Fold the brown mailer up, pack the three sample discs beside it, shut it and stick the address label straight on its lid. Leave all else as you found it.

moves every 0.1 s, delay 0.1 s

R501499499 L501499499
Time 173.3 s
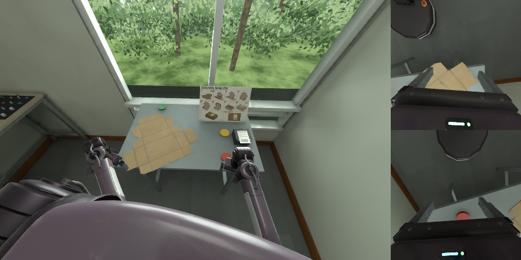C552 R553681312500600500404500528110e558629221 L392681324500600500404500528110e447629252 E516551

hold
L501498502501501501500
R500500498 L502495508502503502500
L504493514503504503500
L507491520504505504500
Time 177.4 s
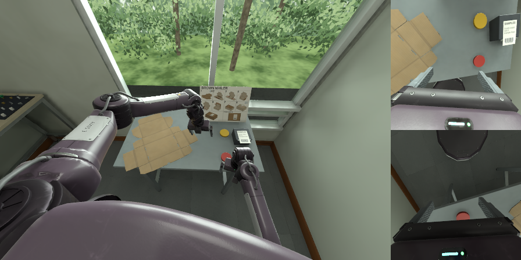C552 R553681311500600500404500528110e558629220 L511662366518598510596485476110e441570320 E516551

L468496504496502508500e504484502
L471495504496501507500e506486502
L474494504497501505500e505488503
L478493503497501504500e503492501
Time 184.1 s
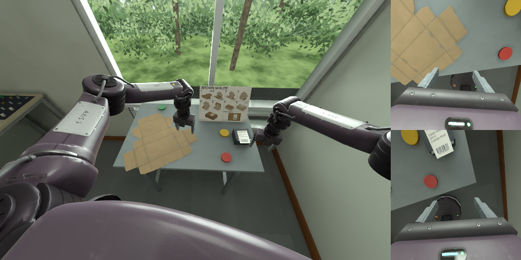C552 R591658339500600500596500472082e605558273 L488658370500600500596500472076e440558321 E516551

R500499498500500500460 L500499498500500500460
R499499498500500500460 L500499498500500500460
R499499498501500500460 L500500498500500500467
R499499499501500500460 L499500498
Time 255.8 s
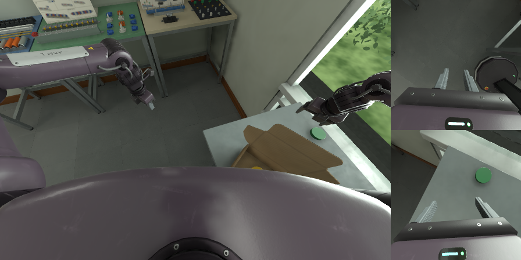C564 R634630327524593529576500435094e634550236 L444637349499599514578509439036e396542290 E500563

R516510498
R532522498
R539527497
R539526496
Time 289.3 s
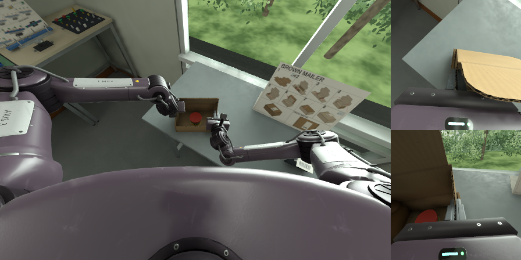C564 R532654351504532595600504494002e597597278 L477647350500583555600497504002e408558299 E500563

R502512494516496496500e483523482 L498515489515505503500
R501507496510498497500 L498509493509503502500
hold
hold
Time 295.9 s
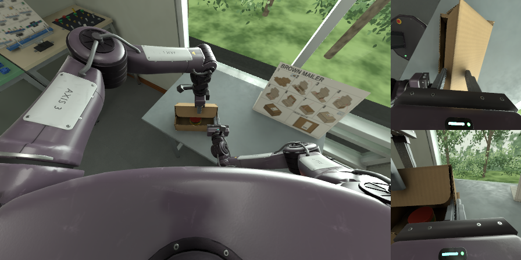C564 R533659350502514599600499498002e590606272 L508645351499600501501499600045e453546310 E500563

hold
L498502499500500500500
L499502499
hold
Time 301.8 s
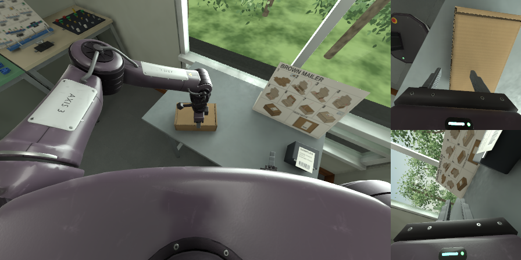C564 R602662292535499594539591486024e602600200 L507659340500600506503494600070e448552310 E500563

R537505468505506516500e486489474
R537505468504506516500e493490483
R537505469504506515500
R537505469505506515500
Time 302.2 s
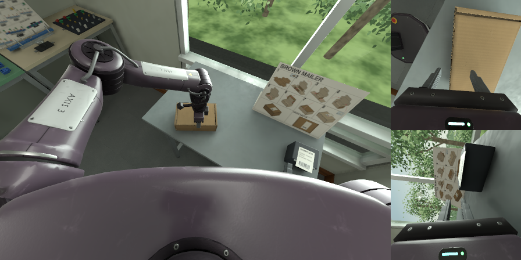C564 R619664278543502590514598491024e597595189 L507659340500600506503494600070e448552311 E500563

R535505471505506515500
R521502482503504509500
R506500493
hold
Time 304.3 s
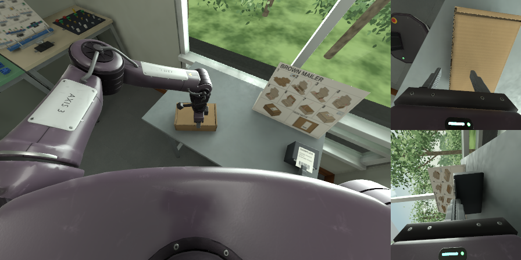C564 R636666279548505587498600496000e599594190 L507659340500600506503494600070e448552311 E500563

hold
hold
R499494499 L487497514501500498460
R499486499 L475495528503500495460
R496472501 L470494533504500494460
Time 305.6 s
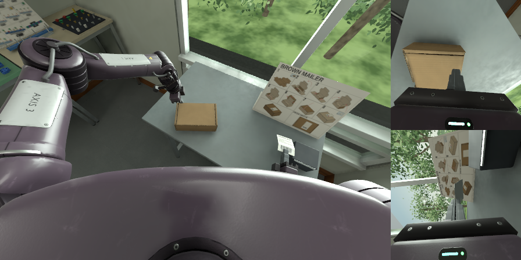C564 R608651296538505592498600495000e604589190 L483654370518597516501483599000e429550308 E500563

R451499528500493500500e492522515
R451499529500493500500e491522517
R451500529500494500500
R451500528500494500500
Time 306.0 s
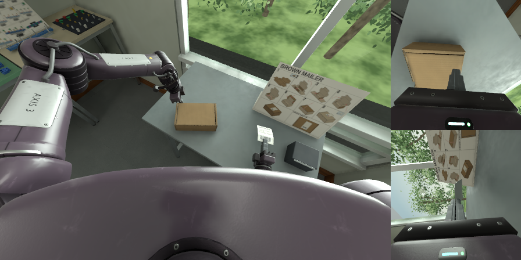C564 R586651310529505595498600495000e599599195 L483654370518597516501483599000e428550308 E500563

R451499528500493500500
R452499528500493500500
R452499528500494500500
R451499528500494500500
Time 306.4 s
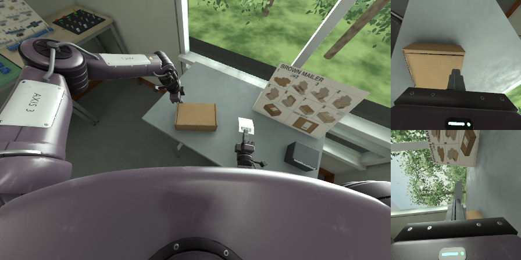C564 R565651323521505598499600495000e591609203 L483654370518597516501483599000e428550308 E500563

R451499528500494500500
R452500528500494500500
R451499527500493500500
R452499526500493500500
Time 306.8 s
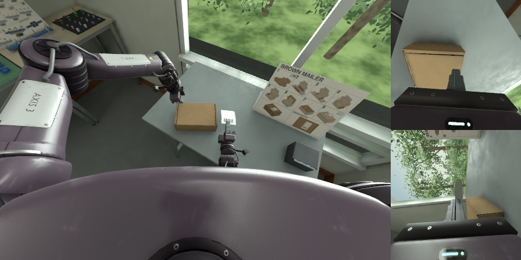C564 R543651336512505599500600495000e581618213 L483654370518597516501483599000e428550308 E500563

R453501524500495501500
R452503518500496501500
R453505512500497500500
R455507506
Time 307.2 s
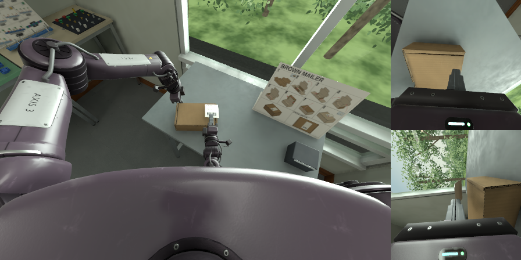C564 R522652346505505600499600495000e568623223 L483654370518597516501483599000e428550308 E500563

R459508501
R475505499
R492501499
hold
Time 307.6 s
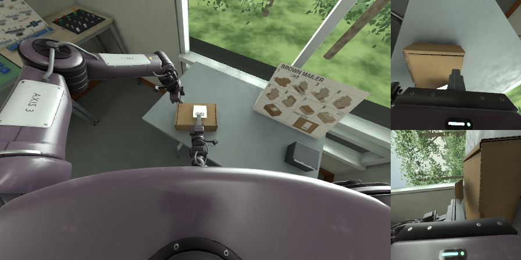C564 R508655347504505600500600495000e556624228 L484654370518597516501483599000e429550308 E500563

hold
hold
R501499499
R502499499 L501499499
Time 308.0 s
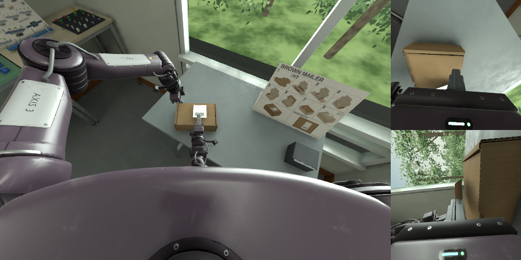C564 R508655347504505600499600495000e555624228 L483654370518597516501483599000e428550308 E500563

hold
hold
hold
R500504499 L517501498
R500508499500499500500 L533503497
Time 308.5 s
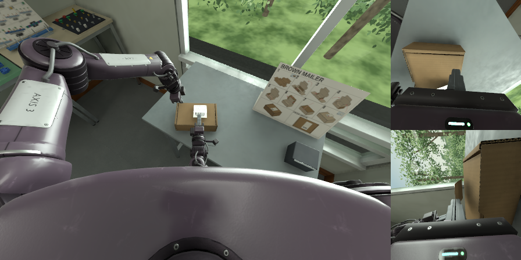C564 R509655347504505600499600495000e556624228 L484654370518597516501483599000e429550308 E500563

R500509500 L540505497
R501509500 L539505497
R500509499 L536506497501499500500
R500509499 L531509497
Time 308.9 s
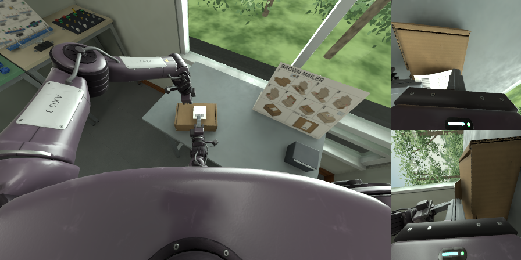C564 R508659347503505600499600495000e554624229 L499656369518597516501483599000e440554310 E500563

R499506499 L526513497
L521515498
L512512499
L504509499
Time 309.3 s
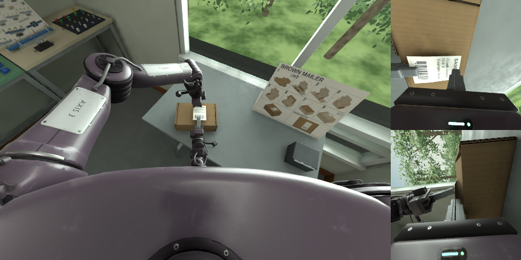C564 R508662347503505600499600495000e553624230 L511662369517597517500483599000e452559309 E500563

R500497499 L499508499
R500496499 L499507498
hold
R500499498500500500500
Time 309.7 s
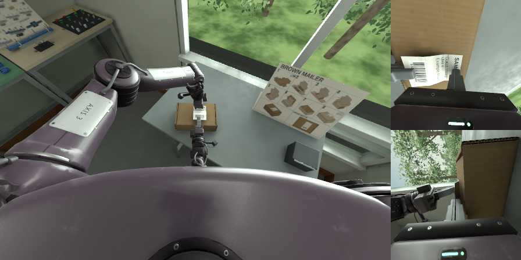C564 R508661348503505600500600495000e553624230 L512665369518597517500483598000e454562309 E500563

hold
hold
R500498498500500500514
hold
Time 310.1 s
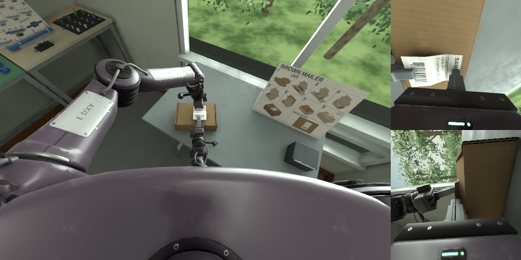C564 R508661348503506600500600494000e553624230 L512665369518597517500482598000e454562309 E500563

R500499498
hold
hold
hold
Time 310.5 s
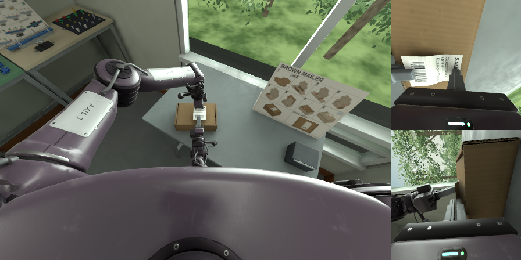C564 R508661348503506600500600494011e554624230 L512665369518597517500482598000e454562309 E500563

R500500499
R500498499
R500497490
R500497474
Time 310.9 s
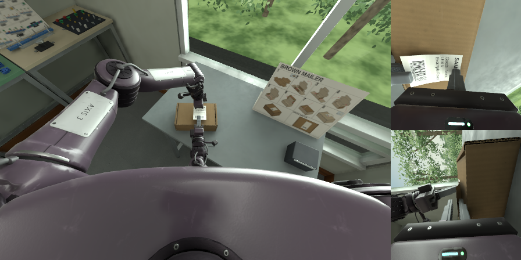C564 R508661348503506600500600494014e554624230 L512665369518597517500482598000e454562309 E500563

R510496471500500500540 L499502498
R527491483501500500540 L499496498e500495501
R541487495501500500540 L499492493
R546486500500500500540 L499490484
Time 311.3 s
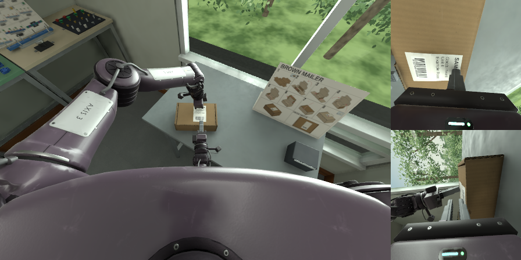C564 R514658338503506600500600494019e561623222 L512664369518597517500483598000e454561309 E500563

R545486501500500500536 L499493477
R545486502 L498499477
R545485502 L498505484
R545486503 L499508493
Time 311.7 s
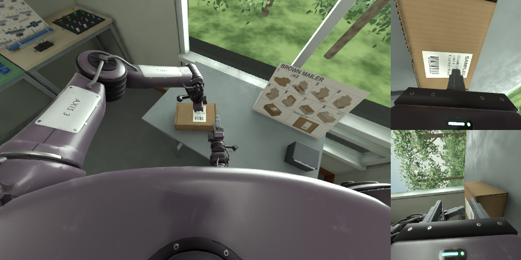C564 R534652339503506600500600494070e578620217 L512662361517597517500482598000e447557310 E500563

R545486503 L500508498
R545487502e534483500 L500508499
R535489501 L499502499
R516494501 L499496499
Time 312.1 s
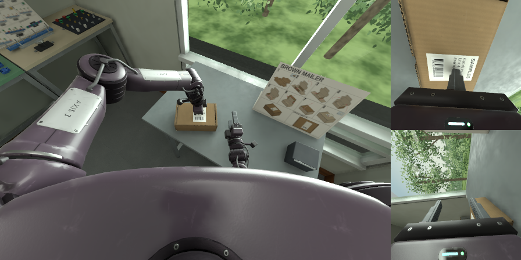C564 R554646340503506600500600494070e594613216 L512665359518597517500483598000e447559310 E500563

L499491493
L498490484
L498494478
L498500478e493497500
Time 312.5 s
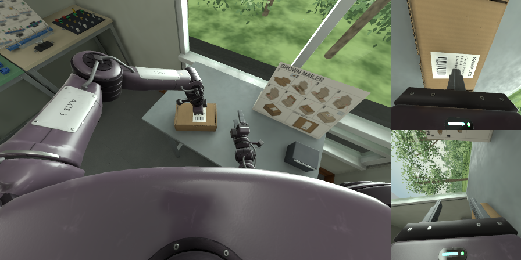C564 R558645340503506600500600494070e597611215 L511662356517597517500483598000e444557309 E500563

L499505484
L499508493
L499509498
L499508499
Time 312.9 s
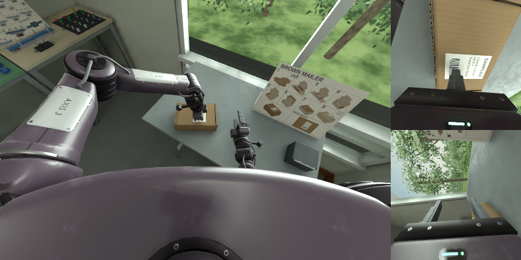C564 R558645340503506600500600494070e597611215 L511664350518597517500483598000e441558310 E500563

L499505499
R499500499 L499506499
hold
hold
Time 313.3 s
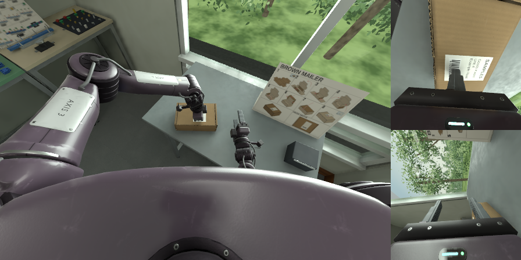C564 R558645341503506600500600494070e597611216 L511665350518597517500482598000e442559310 E500563

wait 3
R499500500
hold
hold
R499499500
hold
L499504498
L499499498
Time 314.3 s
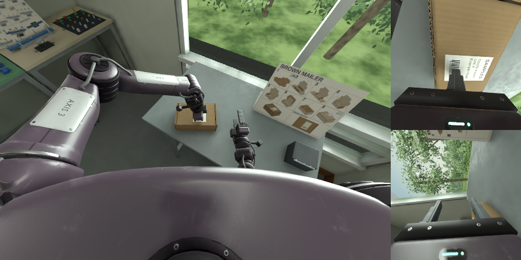C564 R558645341503506600500600494070e596611216 L511665350517597517500482598000e442558310 E500563

L498491499500501500540
L493475499500501500540
L485463499500500499540
L469468501500500499540e469477497
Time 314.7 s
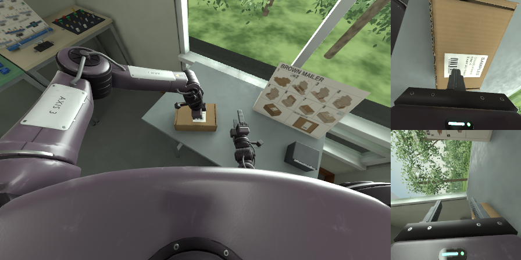C564 R558645340503506600500600494070e596611215 L509658350518597517501483598006e439555309 E500563

L454479503500500500540e463480493
L448483504500500500540e459485489
L448484504500500500528e460486486
L448485503e463487484
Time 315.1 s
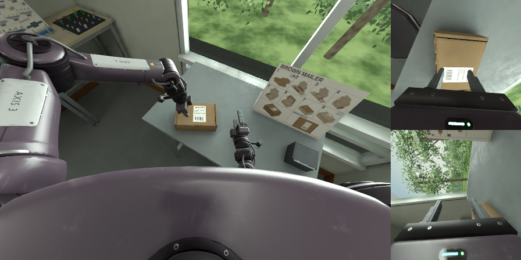C564 R558646340503506600500600494070e596611215 L490649352518597517501482598063e423546307 E500563

L452485502
L471490501
hold
L500500499
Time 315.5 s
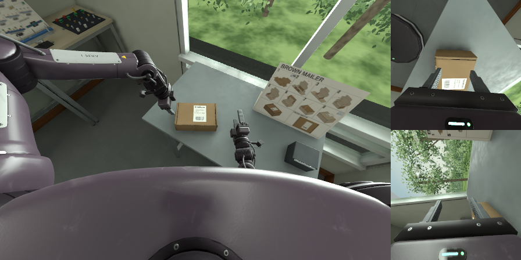C564 R558645340503506600500600494070e597611216 L474643353518597517501482598070e410541300 E500563

hold
hold
hold
L499500499
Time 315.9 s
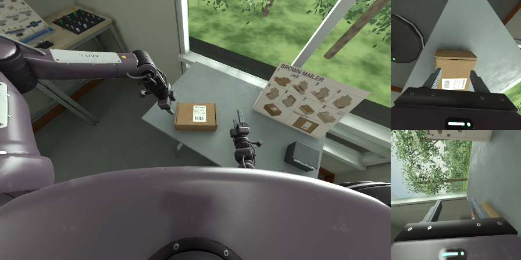C564 R558645340503506600500600494070e597611215 L474643353518597517501482598070e409541300 E500563

hold
hold
L500499499
hold
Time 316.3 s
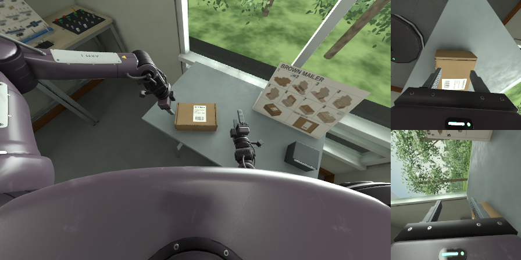C564 R558645340503506600500600494070e597611215 L474644353518597517501482598070e409541300 E500563

L499499499
hold
hold
hold
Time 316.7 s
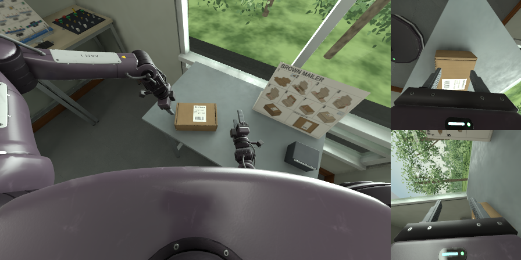C564 R558645340503506600500600494070e597611215 L473643353518597517501482598070e409541300 E500563

done
